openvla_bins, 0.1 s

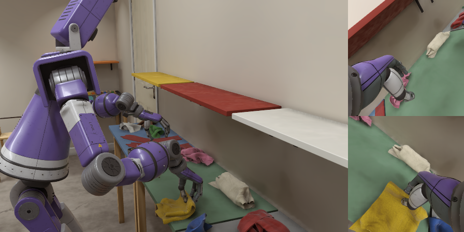R 53 306 1247, -8 98 18, 92 1 39, 1, tips 15 38 123, 21 54 125, 4 55 125, -13 50 122. L -71 94 1579, 26 92 28, -96 25 9, 55, tips 15 -12 124, 21 -82 125, 4 -82 125, -13 -82 121. Base. Camera 605, -2 -98 -22

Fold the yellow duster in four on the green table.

135 129 131 130 129 125 0 128 128 128 128 128 128 128 128 128 128 128 128 128 128 128 128 128 128 148 128 128 128 128 128 128 128 128 128 128 128 128 128 128 128
